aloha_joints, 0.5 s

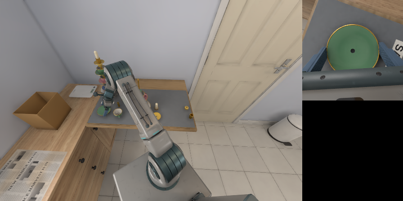R joints -5 53 0 87 45 42 67, 652 155 851, 7 49 -87, 99 -14 0, 104. Torso joints 542. Base. Head -31 48. Camera -9 109 1553, 58 -35 -74, -52 -86 0
[-0.080, 0.924, 0.000, 1.526, 0.792, 0.738, 1.178, 0.94, 0.542, 0.000, 0.000, 0.000, -0.541, 0.831]

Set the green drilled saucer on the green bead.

[-0.081, 0.833, -0.024, 1.550, 0.755, 0.813, 1.211, 0.86, 0.543, 0.000, 0.000, 0.000, -0.539, 0.831]
